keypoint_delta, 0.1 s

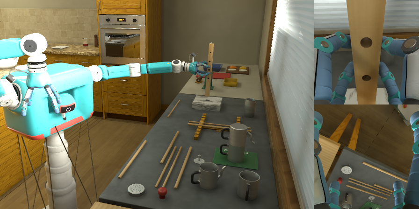R -398 344 960, 0 100 0, 52 0 85, 126, tips 0 -73 123, 72 0 123, 0 72 123, -72 0 123. L 334 410 1861, 95 2 -30, -20 -69 -69, 41, tips 0 27 122, 28 0 122, 0 -28 122, -27 0 122. Base. Camera 664, 0 33 94, 100 0 0

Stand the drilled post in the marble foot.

R500500500 L504513505504505515497486493t500475487i465500479m501535479r534500480 B500500500
